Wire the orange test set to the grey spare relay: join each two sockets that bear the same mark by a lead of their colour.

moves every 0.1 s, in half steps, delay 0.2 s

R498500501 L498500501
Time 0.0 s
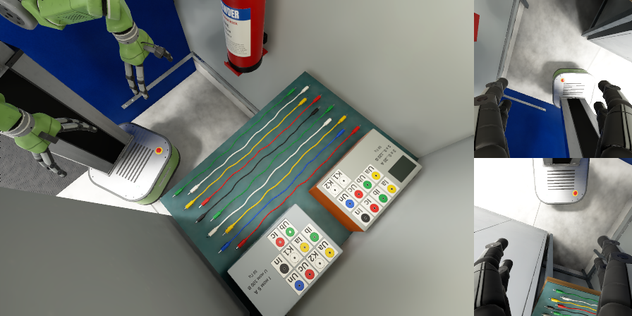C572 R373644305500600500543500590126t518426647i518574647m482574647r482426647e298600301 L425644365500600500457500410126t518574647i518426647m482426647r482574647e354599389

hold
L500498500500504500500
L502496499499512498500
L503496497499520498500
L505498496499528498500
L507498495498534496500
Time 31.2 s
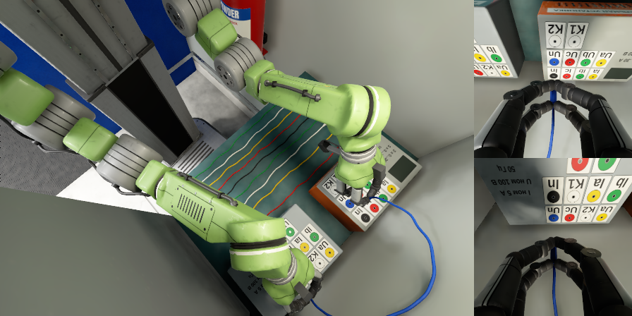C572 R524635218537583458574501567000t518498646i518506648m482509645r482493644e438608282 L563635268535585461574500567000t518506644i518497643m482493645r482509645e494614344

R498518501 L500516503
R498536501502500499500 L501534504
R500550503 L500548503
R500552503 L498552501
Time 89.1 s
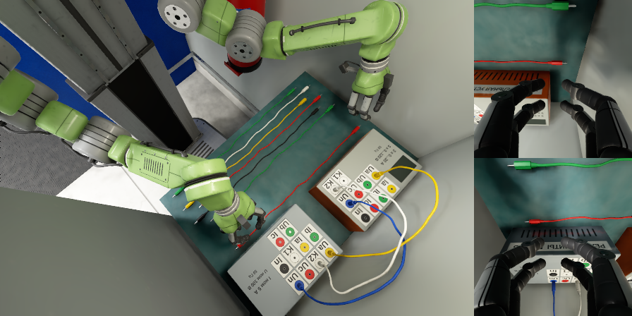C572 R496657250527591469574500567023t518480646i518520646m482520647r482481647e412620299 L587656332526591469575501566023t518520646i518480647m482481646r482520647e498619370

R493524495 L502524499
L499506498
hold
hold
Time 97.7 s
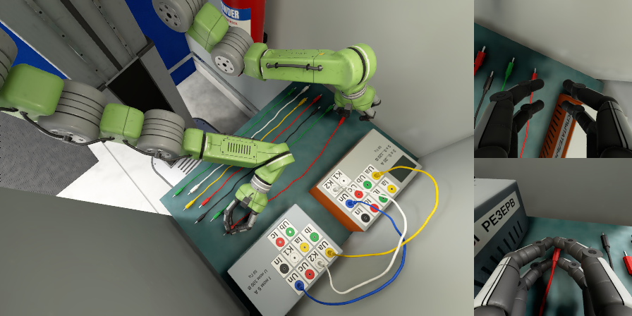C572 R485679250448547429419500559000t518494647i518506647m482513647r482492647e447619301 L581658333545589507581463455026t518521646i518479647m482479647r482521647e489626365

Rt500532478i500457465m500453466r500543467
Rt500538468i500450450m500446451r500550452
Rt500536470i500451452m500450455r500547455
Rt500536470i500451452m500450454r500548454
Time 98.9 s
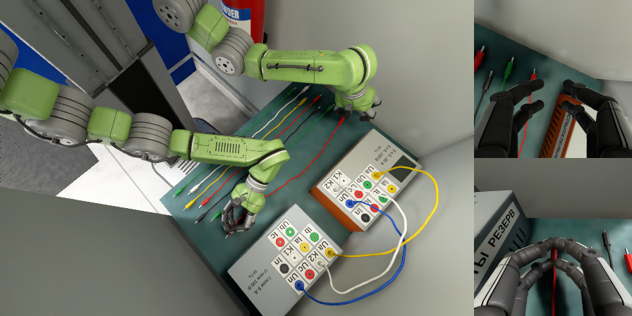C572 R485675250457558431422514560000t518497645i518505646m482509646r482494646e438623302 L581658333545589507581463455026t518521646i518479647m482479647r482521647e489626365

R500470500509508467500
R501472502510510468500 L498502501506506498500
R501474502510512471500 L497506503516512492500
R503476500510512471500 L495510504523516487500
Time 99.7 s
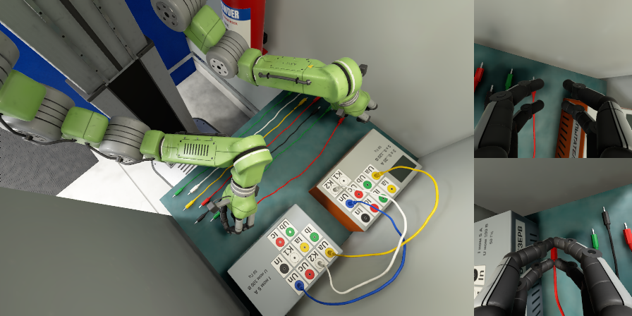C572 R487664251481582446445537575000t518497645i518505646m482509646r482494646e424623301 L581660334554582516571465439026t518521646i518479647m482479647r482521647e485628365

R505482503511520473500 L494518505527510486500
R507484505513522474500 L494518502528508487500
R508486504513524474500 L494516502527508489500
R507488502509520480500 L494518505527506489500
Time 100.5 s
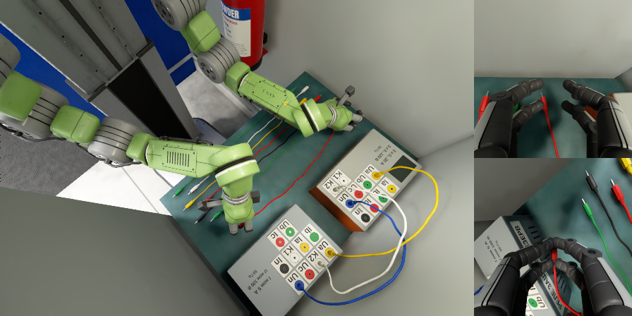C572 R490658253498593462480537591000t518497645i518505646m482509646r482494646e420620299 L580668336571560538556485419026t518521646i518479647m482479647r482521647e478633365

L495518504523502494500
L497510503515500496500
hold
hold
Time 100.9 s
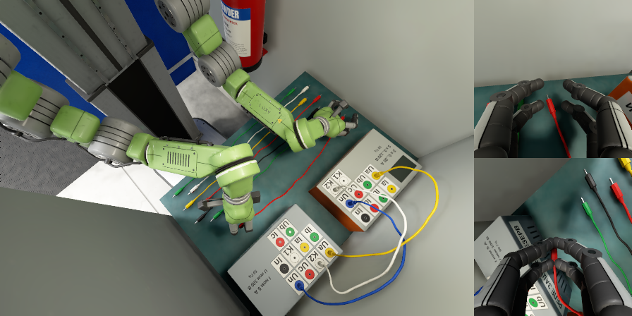C572 R491658253498593462481537591000t518497645i518505646m482509646r482494646e420620299 L579672337574547547554499416026t518521646i518479647m482479647r482521647e479634362

hold
L499502498498490501500t500498500i500504500m500503500r500497500
L499506493498480501500t500495500i500506500m500505500r500494500
L500512490500476500500
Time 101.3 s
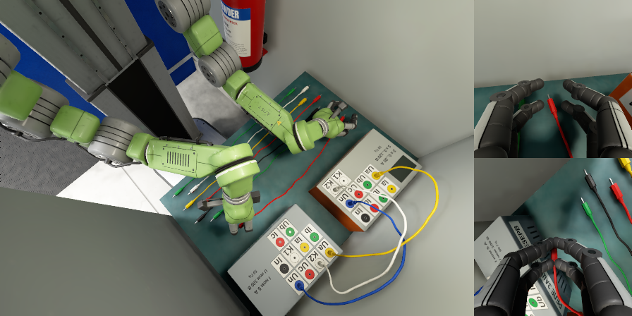C572 R491658253498593462480537591000t518497645i518505646m482509646r482494646e420620299 L579673337574547549555500417026t518521646i518479647m482479647r482521647e479634362

L498518494500478500500t500496500m500505500r500495500
L497524497498486501500t500497499i500507498m500506498r500494498
L497524500498494501500t500489496i500518493m500517494r500483493
L497518503500498500500t500498500i500504499m500504499r500496499
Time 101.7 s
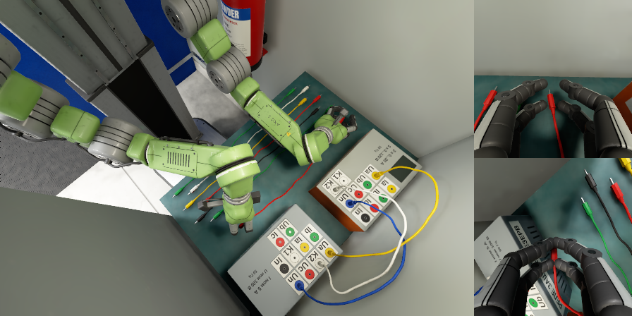C572 R491658253498593462480536591000t518497645i518505646m482509646r482494646e420620299 L579676336565547560568500426015t518516646i518485647m482484647r482515647e486631354

L498512501t500493497i500509496m500510496r500490496
L498510501t500505502i500490503m500493503r500508503
L498508501t500501502i500497503m500494503r500506503
Lt500500502i500498503r500505502
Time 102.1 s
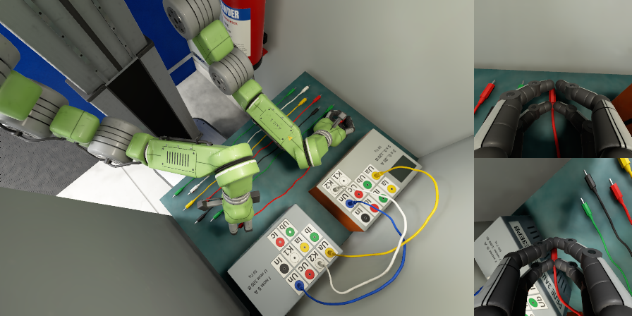C572 R490658253498593462480537591000t518497645i518505646m482509646r482494646e420620299 L579679336564547561569500428000t518510644i518495643m482491644r482508644e488630352

L500504503t500497501
Lt500495500i500505500m500497501
Lt500496500i500505500
Lt500495500
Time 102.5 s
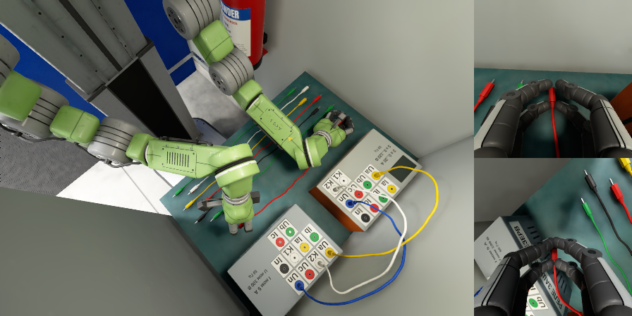C572 R490658253498593462480537591000t518497645i518505646m482509646r482494646e420620299 L579680336564547561569500428002t518510646i518492646m482489645r482511645e488630352

Lt500496498i500506497m500504499r500496499
Lt500483491i500525485m500523489r500477489
Lt500488494i500519490m500517493r500483493
Lt500486493i500521489m500518492r500482492
Lt500472482i500538471m500536475r500464475
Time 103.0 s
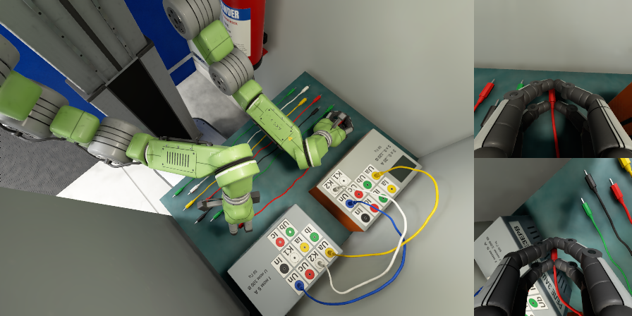C572 R490658253498593462480537591000t518497645i518505646m482509646r482494646e420620299 L579680336564547561569500428000t518506646i518495646m482491645r482508645e488630352

Lt500462470i500549451m500548457r500453457
Lt500463470
hold
hold
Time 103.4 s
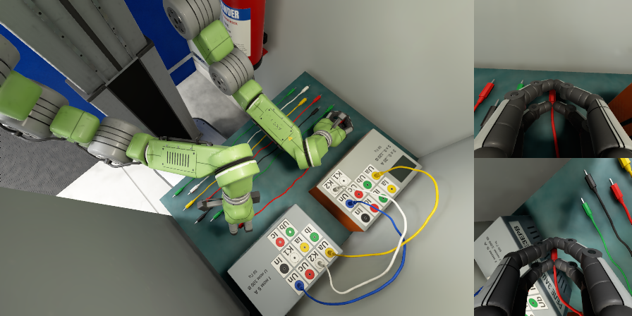C572 R490658253498593462480537591000t518497645i518505646m482509646r482494646e420620299 L579680336564547561569500428000t518504645i518496646m482492645r482508645e488630352

R501492504499500498500 L500492503490500500500
R503486507 L501480504481500502500
R504480512500502497500e506498501 L502466506471500503500
R506478513e508498501 L502456506465500505500
R506476511502502496500 L504450505464500506500e491502528
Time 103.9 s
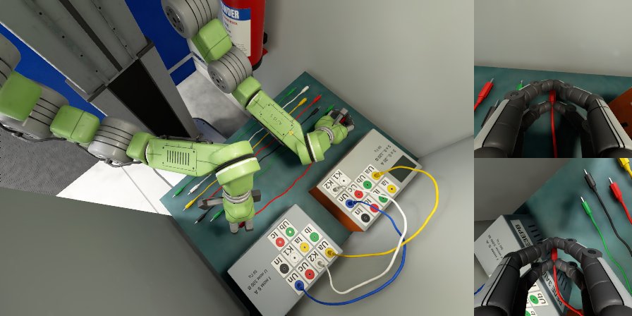C572 R491657254499592462481537591000t518497645i518505646m482509646r482494646e421620299 L579678336563553556569494428000t518504645i518496646m482492645r482508645e486631354

R506476508501502494500 L508448501464500506500e501502520
R507474505501504494500 L510446500465498508500e510496512
R508474504501504494500 L512442498465494511500e518486506
R507476502502504493500 L513442500466492512500
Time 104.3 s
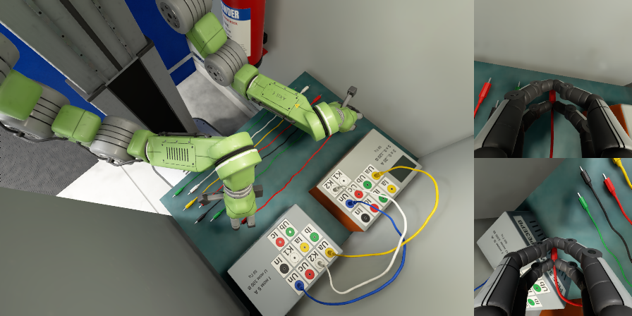C572 R493652256501593463484537591000t518497645i518505646m482509646r482494646e422619299 L581668336561569540570478432000t518504645i518496646m482492645r482508645e484631361

R507474502502506493500 L513442497466492512500
R507474499502506493500 L512444496466490512500
R507474499502506493500 L510446497467488514500
R506476498502508493500 L507452497470486514500
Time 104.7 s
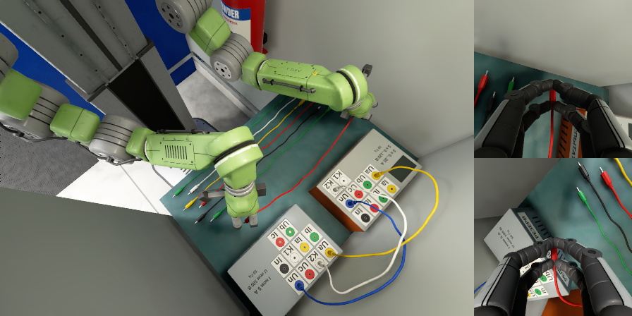C572 R495646256504593464489536592000t518497645i518505646m482509646r482494646e423617299 L583656335552582523575468442000t518504645i518496646m482492645r482508645e488628362

R506476498502508490500 L506454495470484514500
R506478498502506490500 L503458495470482514500
R505480496501506492500 L502462496472480513500
R506480495502508490500 L498466494473478511500
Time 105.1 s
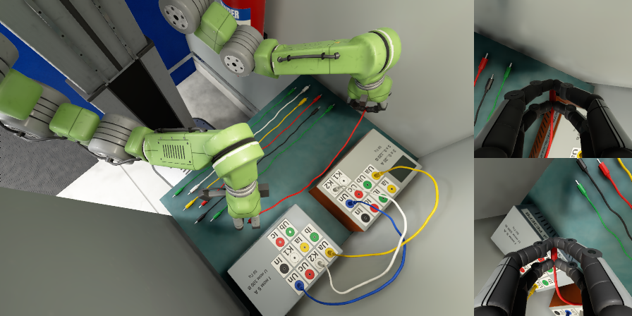C572 R497642256508593465496535593000t518497645i518505646m482509646r482494646e425614298 L585646334542590508584465459000t518504645i518496646m482492645r482508645e496622361

R506480495504510489500 L494470489473478511500
R502482493504514489500 L490474485473476511500
R502482490504516486500 L486478480473476511500
R501482489505518483500 L483480475475476510500
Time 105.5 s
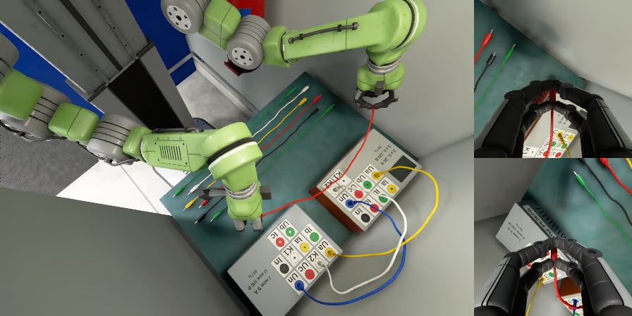C572 R499638255512593466505533594000t518497645i518505646m482509646r482494646e425613297 L585640331534594496592466480000t518504645i518496646m482492645r482508645e500616362

R501484489505520483500 L482480471475474510500
R503486487505522481500 L481480467475474510500
R504484486505522481500 L481480467476474509500
R504484486505522481500 L477482465475474507500
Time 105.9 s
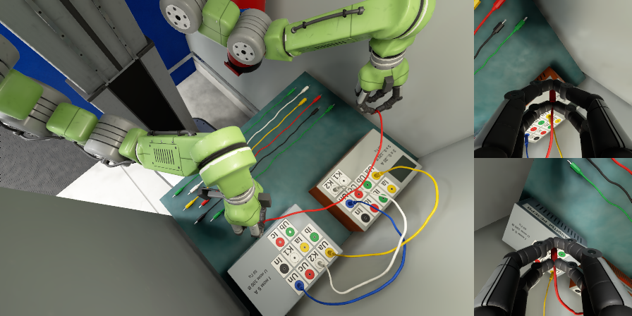C572 R500634252518593467521529593000t518497645i518505646m482509646r482494646e425612296 L582636325528594484596472504000t518504645i518496646m482492645r482508645e501612363

R504484486505522481500 L478482464477472506500
R503486487502524480500 L477482462477472506500
R504486486502526480500 L474482459477472506500
R506486485504526479500 L473484457475472505500
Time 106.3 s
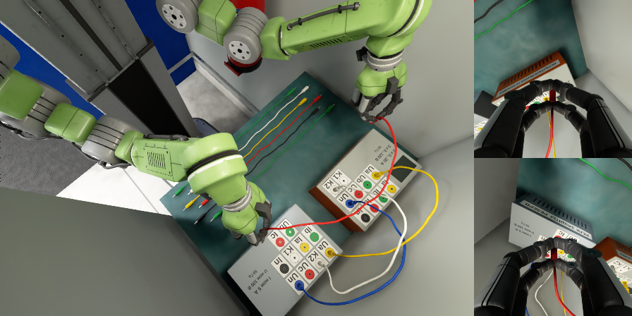C572 R502631249526591467540521589000t518497645i518505646m482509646r482494646e424612295 L578632317528592473594480528000t518504645i518496646m482492645r482508645e499611363

R509486485504526479500 L473484455477472503500
R510488484501526479500 L470484447477472503500
R516486485501526479500 L466484440477472503500
R529486492501522479500 L458484429481476502500
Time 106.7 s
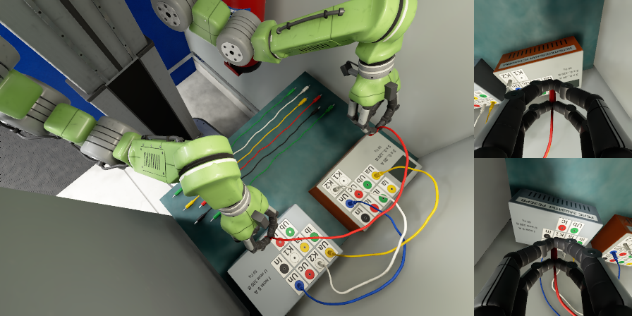C572 R504628246532587463560511579000t518497645i518505646m482509646r482494646e423613295 L572629307531588464586490550000t518504645i518496646m482492645r482508645e495612363

R545488505500518482500 L450486419486482501500
R561490528500514487500 L444488422489488499500
R569492550501510492500 L443494436492492499500
R558492553 L454496460496496501500
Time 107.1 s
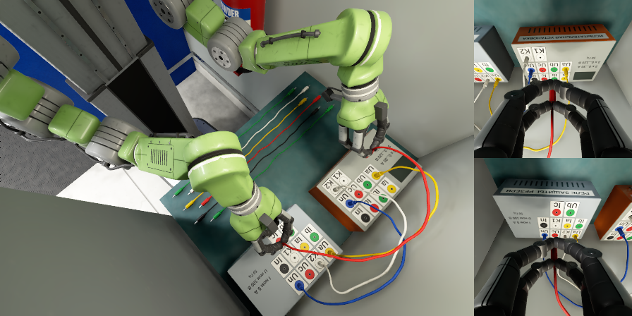C572 R512626245538583458572502569000t518497645i518505646m482509646r482494646e425613295 L563626291537583458577498564000t518504645i518496646m482492645r482508645e489613359

R538496541 L471496480
R518498522499500498500 L487496493
R503498507 L493498498
hold
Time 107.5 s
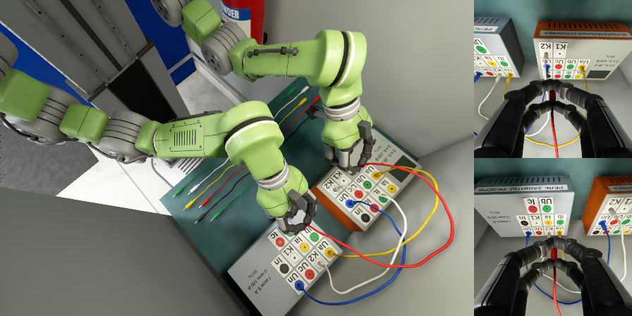C572 R524625254538582457575500567000t518497645i518505646m482509646r482494646e433610297 L556625283538582457575500566000t518504645i518496646m482492645r482508645e485614356

hold
hold
hold
R488498492e502498499 L520498486e520498481
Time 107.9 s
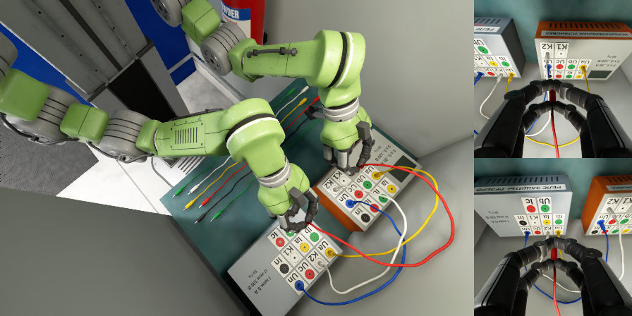C572 R524625254539582457575500567000t518497645i518505646m482509646r482494646e433610297 L555625283538582457575500566000t518504645i518496646m482492645r482508645e485614356

R479500481e494508492 L543498468501502502500e520496481
R470504470501500502500 L563500451504504502500
R467506465 L576504441507508505500
R465518464503500500500 L580516440507510505500
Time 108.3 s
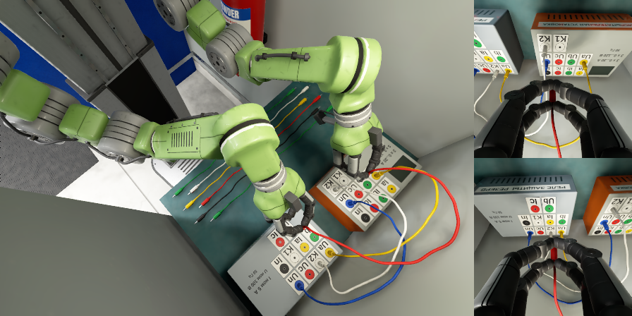C572 R521625252538582457575500567000t518497645i518505646m482509646r482494646e432611297 L561625279537583457576500565000t518504645i518496646m482492645r482508645e489613353

R468532467503500500500 L574528448507510505500
R475540479501500502500 L549534465504506502500
R487538490 L525534483502502499500
R493524498 L507524497
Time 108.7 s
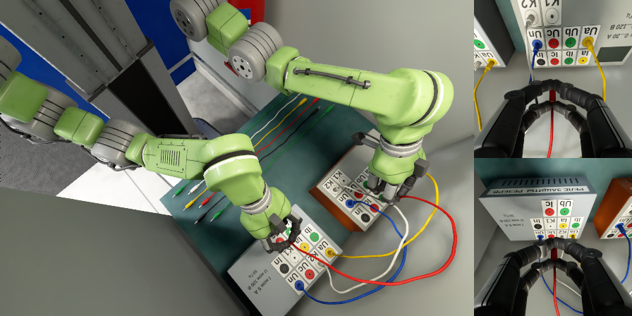C572 R515631244538583459575499567000t518497645i518505646m482509646r482494646e427614295 L578630266530587460580500560000t518504645i518496646m482492645r482508645e503602342

hold
hold
hold
R498520501 L496520498
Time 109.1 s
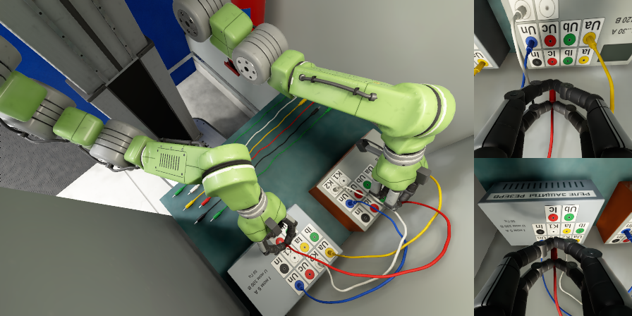C572 R514635244538583459575499567000t518497645i518505646m482509646r482494646e425616295 L580634265530586460580500560000t518504645i518496646m482492645r482508645e506602340

R498542501501500502500 L496542498502500499500
R497552503 L494554499
R496550501 L497550500
R497546503 L497544503
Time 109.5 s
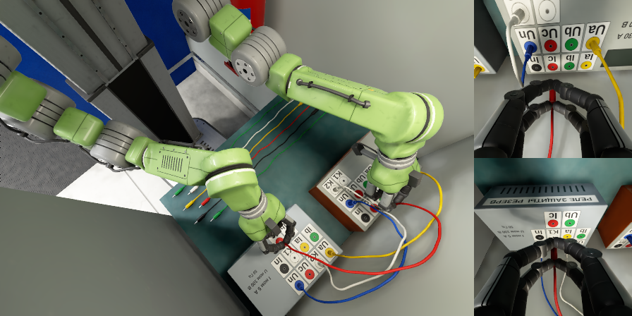C572 R514641244537583459575500567000t518497645i518505646m482509646r482494646e424618295 L580640265531587461580499560000t518504645i518496646m482492645r482508645e505604340

R498534501 L497534503
R498524501 L498526501
R498518501 L498520501
R497516500 L498516501
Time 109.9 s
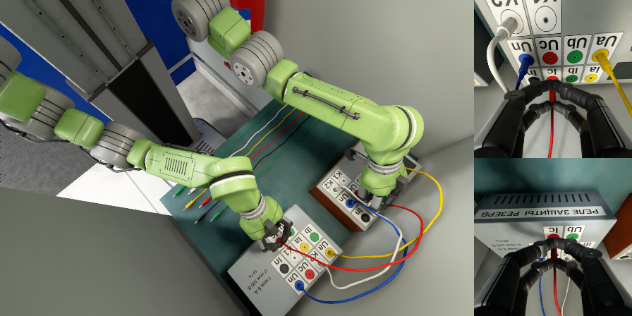C572 R514650244537583459575500567000t518497645i518505646m482509646r482494646e422621296 L579649265531587461580499560000t518504645i518496646m482492645r482508645e504607341

R498514501 L496512501
R497510503 L497510503
hold
hold
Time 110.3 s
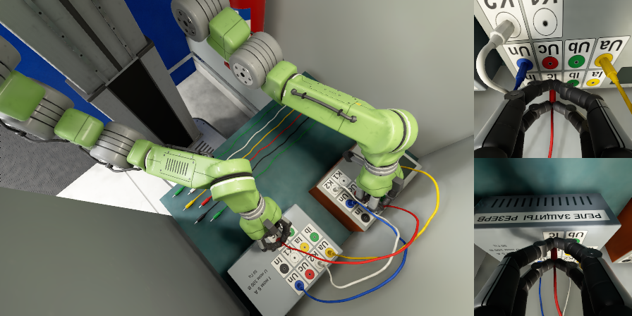C572 R514653244537583459575500567000t518497645i518505646m482509646r482494646e421622296 L579652265531586460580499560000t518504645i518496646m482492645r482508645e504608341

hold
R498510501 L497510503
R497518503 L497516503
R497526503 L497526503
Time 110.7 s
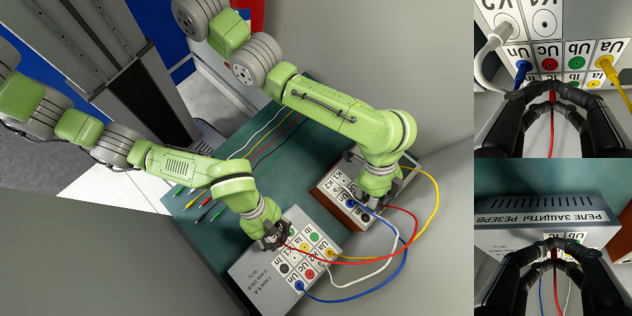C572 R514653244537583459575500567000t518497645i518505646m482509646r482494646e421622297 L580652265531586460580499560000t518504645i518496646m482492645r482508645e504609342

R497534503 L497536503
R497542503 L497544503
R496544501 L497546503
R494546502 L495544504
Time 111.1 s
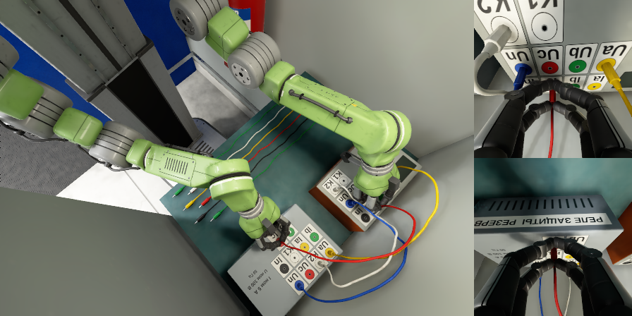C572 R514655244539582458575499566000t518497645i518505646m482509646r482494646e421623297 L579654265532585459580499560000t518504645i518496646m482492645r482508645e503609342

R496542501 L497540503
R498524501 L497522503
R498506501 L497504500
R499502498 L497500500
